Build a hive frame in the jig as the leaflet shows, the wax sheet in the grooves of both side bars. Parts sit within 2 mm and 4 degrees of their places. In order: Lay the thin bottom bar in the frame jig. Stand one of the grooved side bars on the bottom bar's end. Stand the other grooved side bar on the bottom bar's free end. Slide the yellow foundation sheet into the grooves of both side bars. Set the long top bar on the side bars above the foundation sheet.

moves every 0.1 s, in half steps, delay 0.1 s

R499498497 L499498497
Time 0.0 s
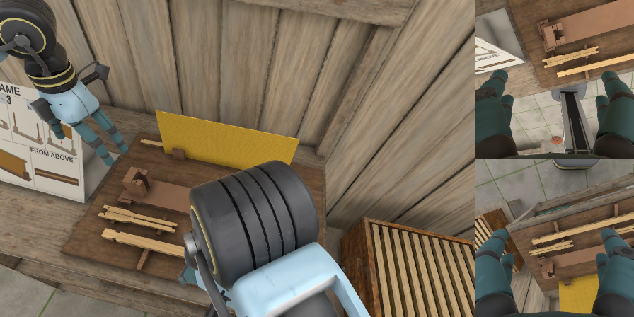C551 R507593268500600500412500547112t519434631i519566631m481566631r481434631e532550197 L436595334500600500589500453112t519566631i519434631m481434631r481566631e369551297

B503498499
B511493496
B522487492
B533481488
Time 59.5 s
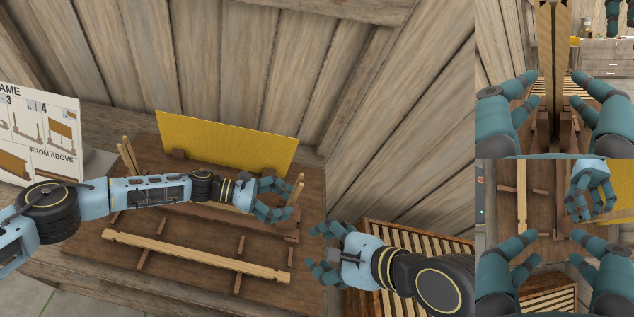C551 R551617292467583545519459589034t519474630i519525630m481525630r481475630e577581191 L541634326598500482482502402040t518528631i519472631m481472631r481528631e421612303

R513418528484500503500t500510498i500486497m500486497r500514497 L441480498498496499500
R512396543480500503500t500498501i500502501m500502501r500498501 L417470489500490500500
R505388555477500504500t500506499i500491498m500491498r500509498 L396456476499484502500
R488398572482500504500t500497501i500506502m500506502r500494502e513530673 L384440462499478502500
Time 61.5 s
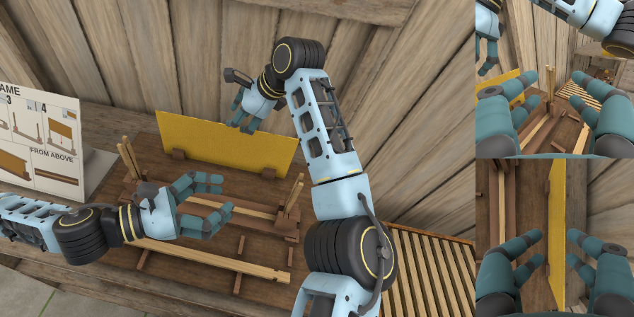C551 R508602365463588530519475595029t519477631i519523631m481523631r481477631e546582278 L501598306594503535535500406040t518528631i519472631m481472631r481528631e378618301

R459542536
R473530520503502499500
R486516510
hold
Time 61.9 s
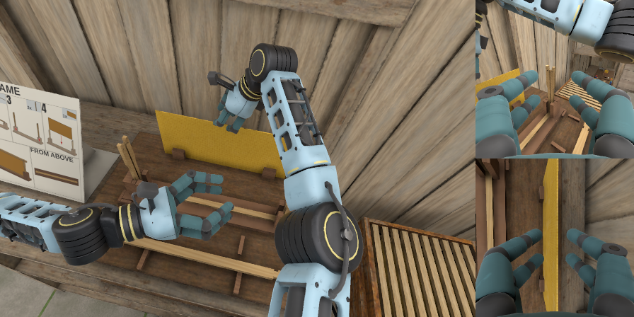C551 R502608371463588531520475595029t519477631i519523631m481523631r481477631e536583282 L501598306594504534534500406040t518528631i519472631m481472631r481528631e378618301

hold
hold
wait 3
R502498494 L501500496
L503500497
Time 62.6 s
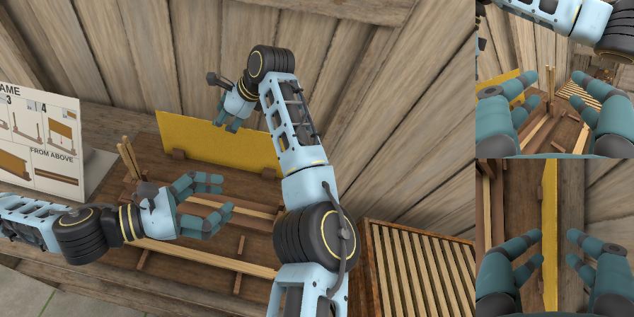C551 R501609372464588532520474594029t519477631i519523631m481523631r481477631e535583282 L501598306594504534534500406040t518528631i519472631m481472631r481528631e378618301

hold
hold
hold
hold
R500516504
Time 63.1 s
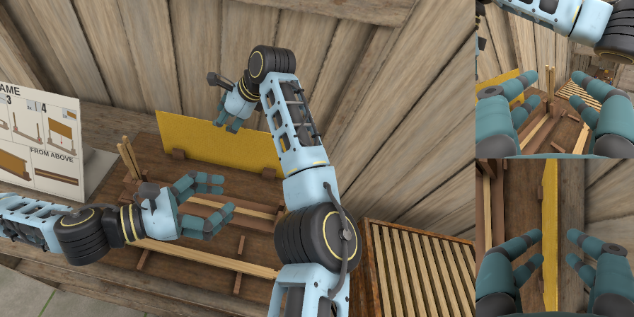C551 R501608372464588532520474594029t519477631i519523631m481523631r481477631e536583282 L502598306594504534534500406040t518528631i519472631m481472631r481528631e378618301

R502536511
R503560516
R501570513
R502564507
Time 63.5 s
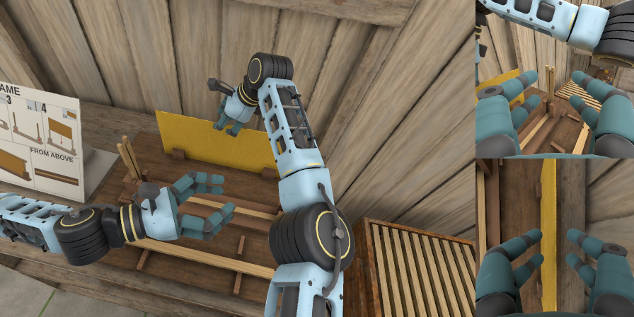C551 R502616374464588532520474595029t519477631i519523631m481523631r481477631e534586283 L502598306594504534534500406040t518528631i519472631m481472631r481528631e378618301

R500546500
R501526496 L500498496
R500512496
hold
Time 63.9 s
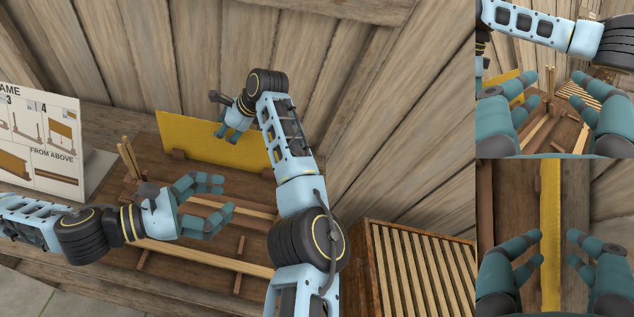C551 R502622375464588532520474594029t519477631i519523631m481523631r481477631e534590283 L502598306594504534534500406040t518528631i519472631m481472631r481528631e378618301

hold
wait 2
Rt500505500i500495500m500495500r500504500
hold
Rt500505500i500495500r500504500
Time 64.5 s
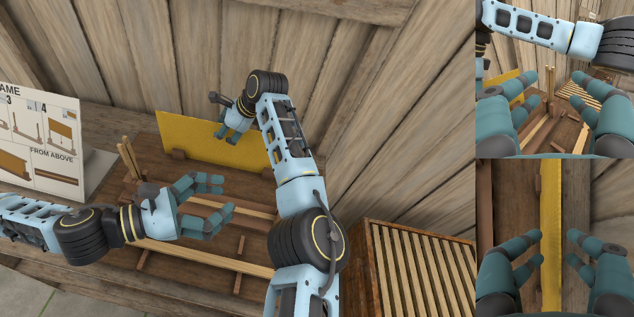C551 R502623375464588532520474594025t519479631i519521631m481521631r481478631e534590283 L502598306594504534534500406040t518528631i519472631m481472631r481528631e378618301

Rt500505500i500495500m500495500r500504500
Rt500505500i500495500m500495500r500504500
Rt500505500i500495500m500495500r500504500
Rt500505500i500495500m500495500r500504500
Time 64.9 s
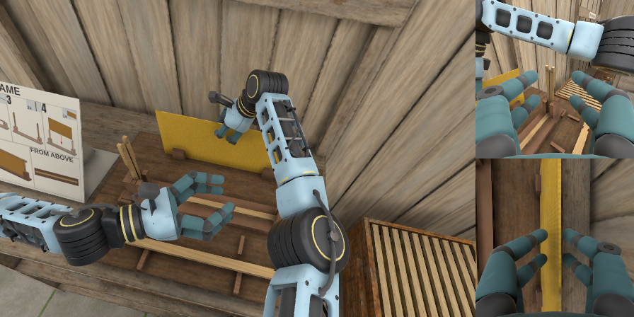C551 R502623375464588532520474594013t519485631i519515631m481516631r481483631e534590283 L502598306594504534534500406040t518528631i519472631m481472631r481528631e378618301

Rt500505500i500495500m500495500r500504500
Rt500505500i500495500m500495500r500504500
Rt500505500i500495500m500495500r500504500
Rt500505500i500495500m500495500r500504500
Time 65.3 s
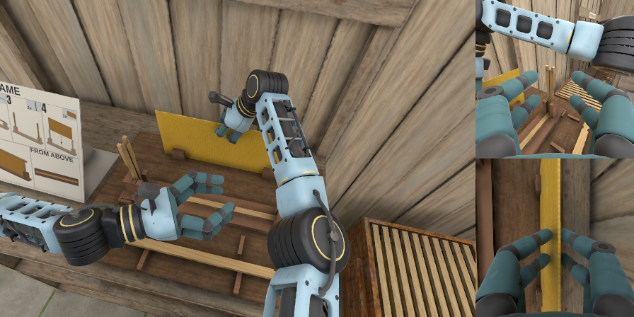C551 R502623375464588532520474594004t519491631i519510631m481511631r481487631e534590283 L502598306594504534534500406040t518528631i519472631m481472631r481528631e378618301

Rt500501500i500500499m500495500r500504500
Rt500502499i500496498m500498499r500502499
Rt500507497i500488495m500492496r500509496
Rt500511494i500480491m500486492r500516492
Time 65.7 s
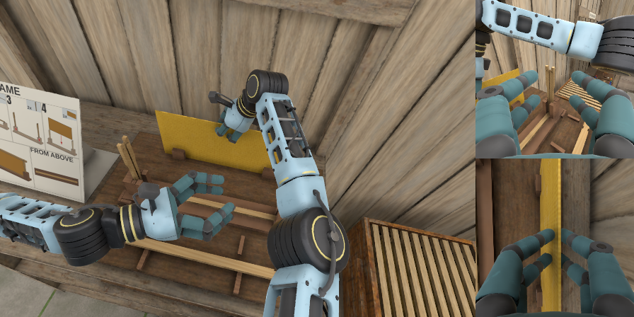C551 R502623375464588532520474594000t519494631i519509631m481506630r481490631e534590283 L502598306594504534534500406040t518528631i519472631m481472631r481528631e378618301

Rt500512493i500479489m500484491r500518491
Rt500512494
hold
Rt500511495
Rm500486492
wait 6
R500492496
R500484496
R500468496
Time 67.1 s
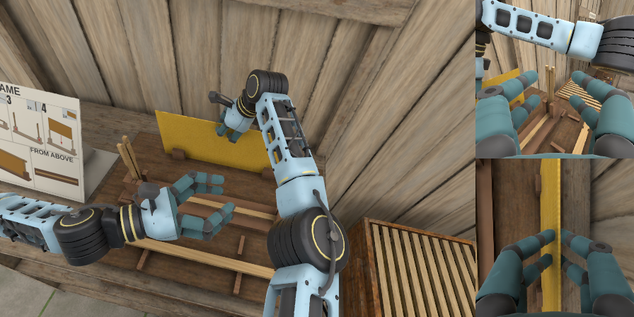C551 R502622375464588532520474595000t519494630i519508631m481505630r481490630e534589283 L502598306594504534534500406040t518528631i519472631m481472631r481528631e378618301

R500450496
R498430493
R495412485
R494398475e494444500
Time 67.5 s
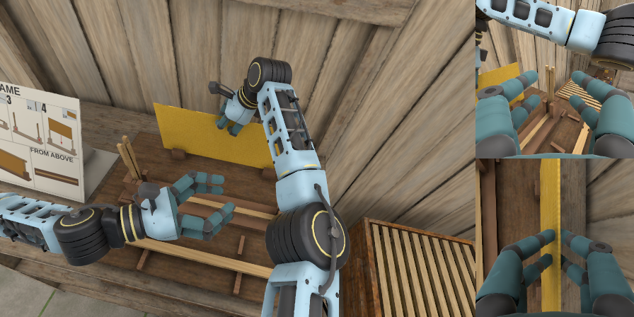C551 R502613374464588532520474594000t519494630i519508631m481505630r481490630e533584283 L502598306594504534534500406040t518528631i519472631m481472631r481528631e378618301

R492386463497498501500e499440491
R492376452
R490372445495498502500m500487493r500516492
R489374438495498502500
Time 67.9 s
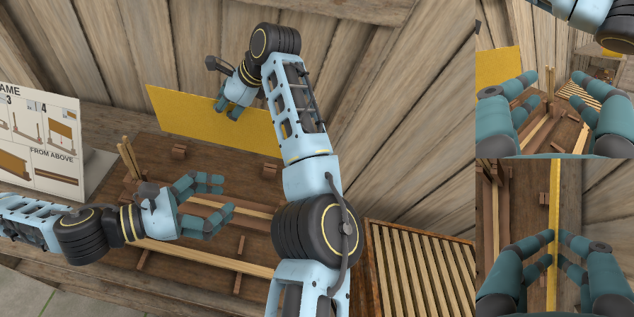C551 R501594368463588530520475595000t519494631i519507630m481505629r481491630e534575282 L502598306594504534534500406040t518528631i519472631m481472631r481528631e378618301

R489376432493498502500
R489380426490498503500
R489382419490496503500
R489392415490496505500
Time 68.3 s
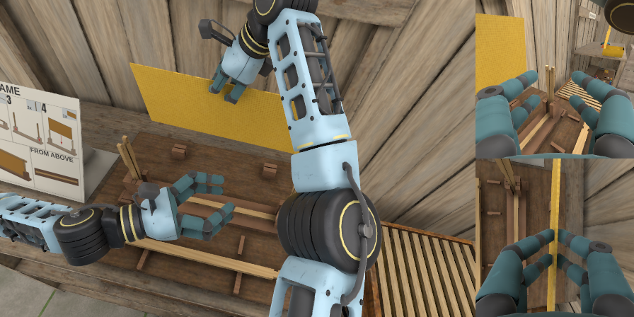C551 R499574358461588526519480596000t519494631i519507630m481505629r481491630e534566279 L502598306594504534534500406040t518528631i519472631m481472631r481528631e378618301

R486408412490496505500
R486432412488496504500e520476482
R485458413488496504500e533492485
R486478422488496504500e538498484
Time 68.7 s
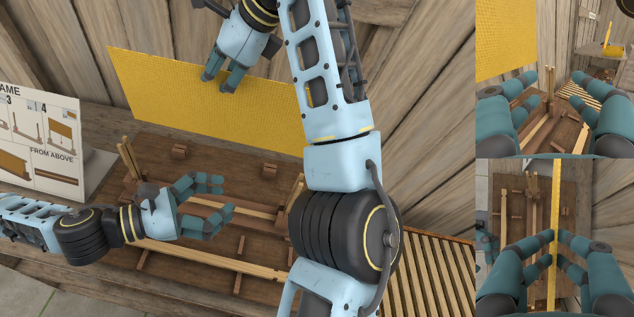C551 R496562344459589521517485597000t519494631i519507630m481505629r481491630e537562276 L501598306594504534534500406040t518528631i519472631m481472631r481528631e378618301

R489490438e535502485
R493498457493498502500
hold
hold
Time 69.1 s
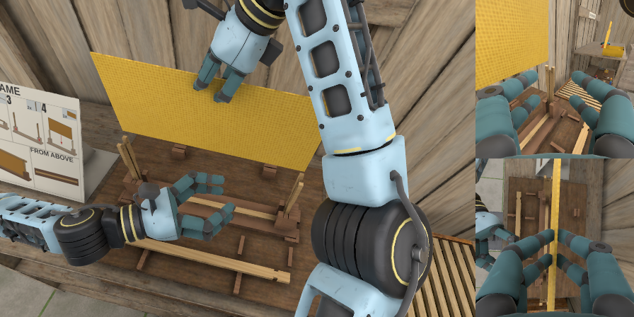C551 R495561336458589517516489598000t519494631i519507630m481505629r481491630e542562274 L502598306594504534534500406040t518528631i519472631m481472631r481528631e378618301

hold
R500498496
R500498496t500512494m500488494
R500500496
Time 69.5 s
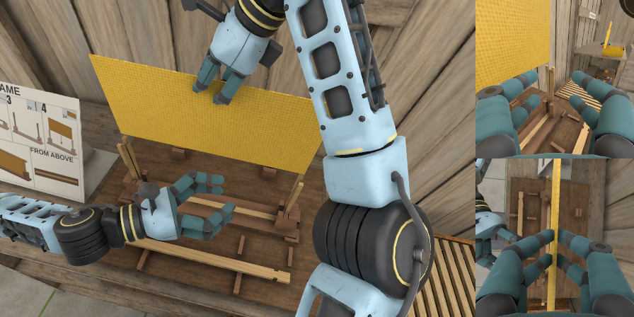C551 R495561336457589516516490598000t519494631i519507630m481505629r481491630e542562274 L502598306594504534534500406040t518528631i519472631m481472631r481528631e378618301

R500508496499500502500
R499516497498500506500
R499520497
R501522498
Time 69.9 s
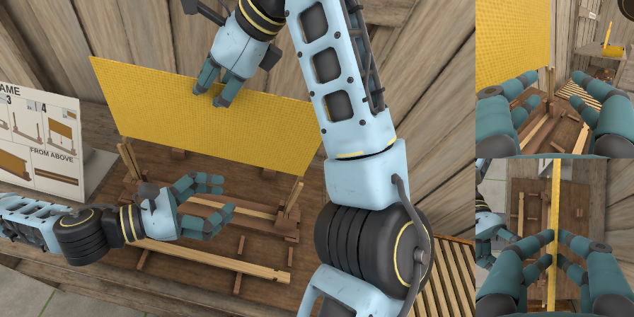C551 R495562336456588516516491598000t519494631i519507630m481505630r481491630e543563274 L502598306594504534534500406040t518528631i519472631m481472631r481528631e378618301

R501524498
R500526496
R500526496
R501524496
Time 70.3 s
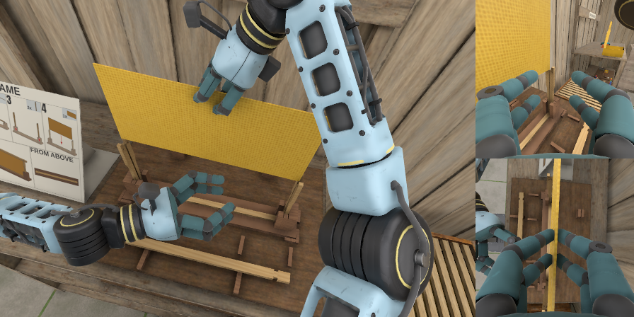C551 R495567336455588515516491598000t519494631i519507630m481505630r481491630e546568274 L502598306594504534534500406040t518528631i519472631m481472631r481528631e378618301

R503516497
R506510496
hold
hold
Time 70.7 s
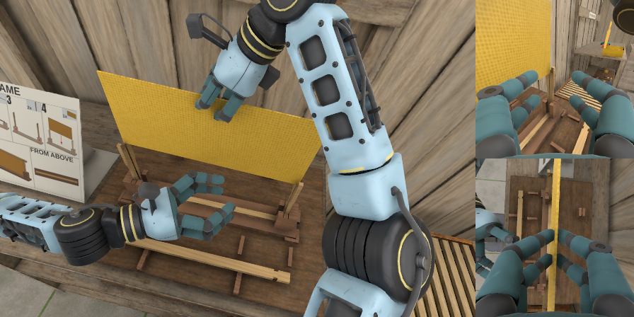C551 R496570336455588515516491598000t519494631i519507630m481505630r481491630e547569274 L502598306594504534534500406040t518528631i519472631m481472631r481528631e378618301

hold
hold
R499502497
R499506497
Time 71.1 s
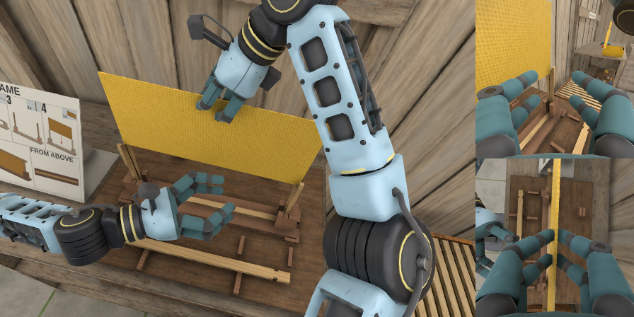C551 R496570336455588515516491598000t519494631i519507630m481505630r481491630e548569274 L502598306594504534534500406040t518528631i519472631m481472631r481528631e378618301

R499512497
R499516497499500497500
R497522497
R492524497500500496500
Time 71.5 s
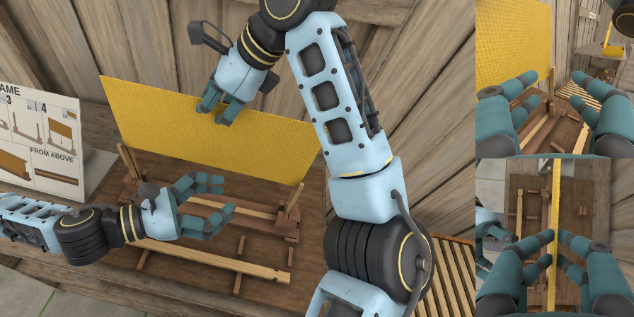C551 R496573336456588515516492598000t519494631i519507630m481505630r481491630e548571274 L502598306594504534534500406040t518528631i519472631m481472631r481528631e378618301

R492518497
R494510498499500497500
hold
hold
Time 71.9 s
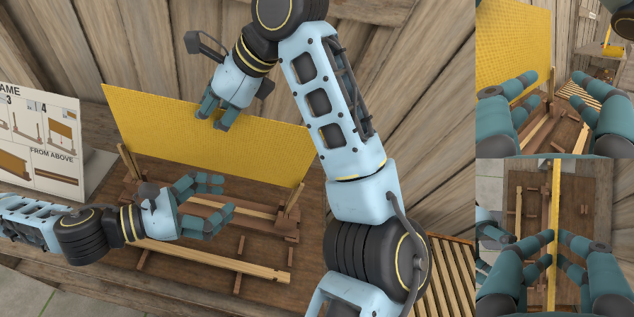C551 R495575336457589514516492598000t519494631i519507630m481505630r481491630e548572275 L502598306594504534534500406040t518528631i519472631m481472631r481528631e378618301

hold
R497504497m500489495
R494514498
R494530498499500497500
R494548498e511522500
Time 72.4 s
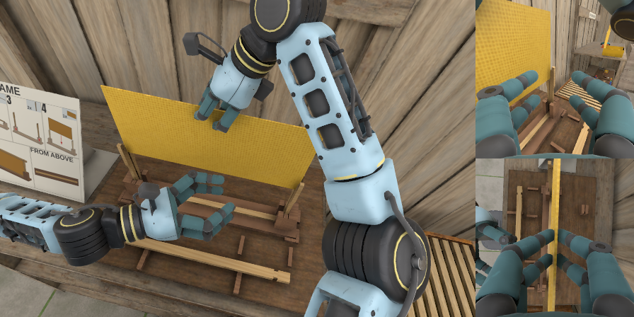C551 R494577336457589514516492598000t519494631i519507630m481505630r481491630e549573275 L502598306594504534534500406040t518528631i519472631m481472631r481528631e378618301

R496564499e519532494
R497578497
R499584497
R499588497
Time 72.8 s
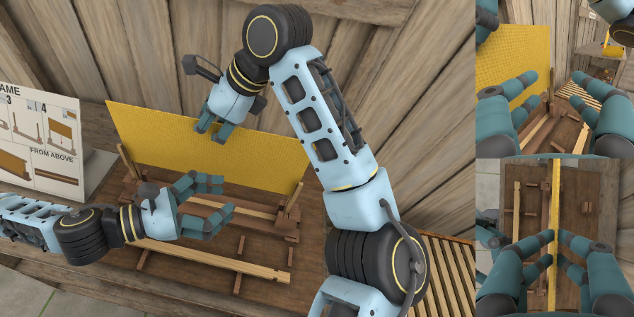C551 R494587336458590514516492598000t519494631i519507630m481505630r481491630e552579274 L502598306594504534534500406040t518528631i519472631m481472631r481528631e378618301

R499590497
R499588497
R499588497
R501584496
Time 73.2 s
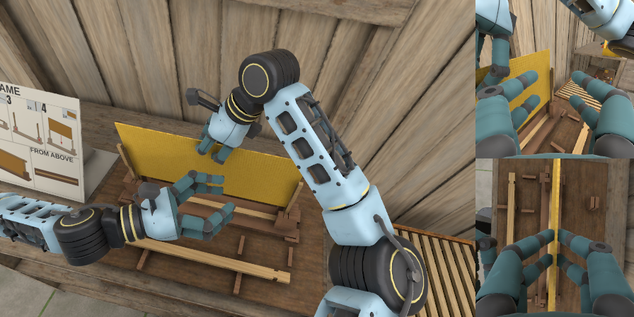C551 R494602336458590514516492598000t519494631i519507630m481505630r481491630e556588272 L502598306594504534534500406040t518528631i519472631m481472631r481528631e378618301

R501574496
R501560496
R499542497e507514494
R499526497
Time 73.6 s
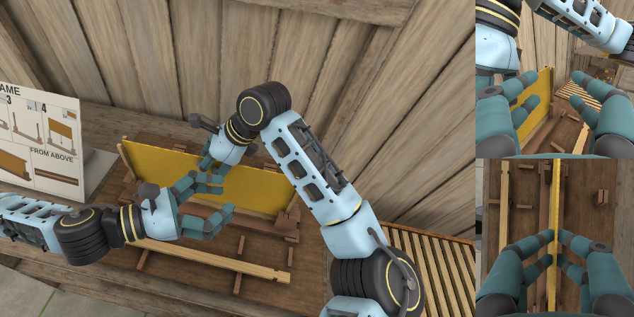C551 R494614336458590514516492598000t519494631i519507630m481505630r481491630e558593270 L502598306594504534534500406040t518528631i519472631m481472631r481528631e378618301

R499514497
hold
hold
hold
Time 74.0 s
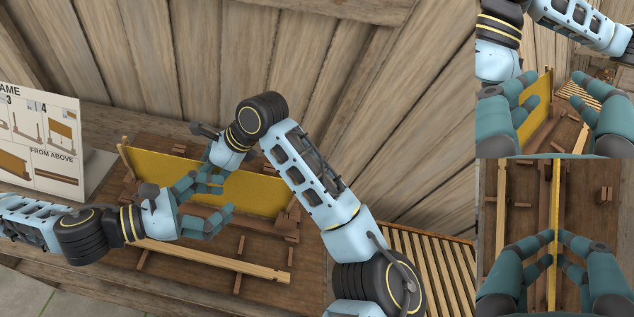C551 R494616336458590514516492598000t519494631i519508631m481505630r481491630e558593270 L502598306594504534534500406040t518528631i519472631m481472631r481528631e378618301

Rt500510495i500485493m500491496r500512494
Rt500503499i500495498m500497499r500504499
Rt500499500i500501500m500501500r500499500
Rt500497500i500503500m500503500r500497500
Rt500495500i500505500m500505500r500495500
Rt500486500i500512500m500514500r500487500
Rt500488500i500510500r500489501
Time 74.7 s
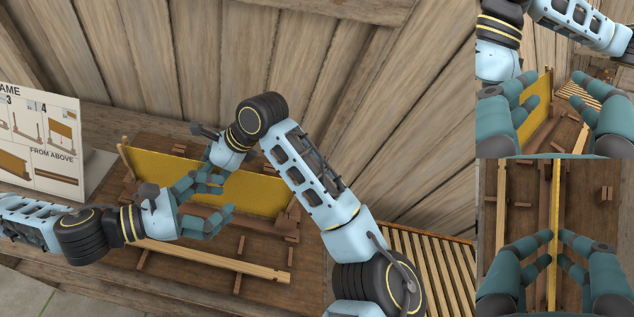C551 R494617336458590514516492598009t519488631i519513631m481511630r481486630e558593270 L502598306594504534534500406040t518528631i519472631m481472631r481528631e378618301

Rt500492500m500509501r500495501
Rr500499500
Ri500501500r500501500
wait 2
R499490497 L497506497499502508500t500498500i500503499m500504499r500496499
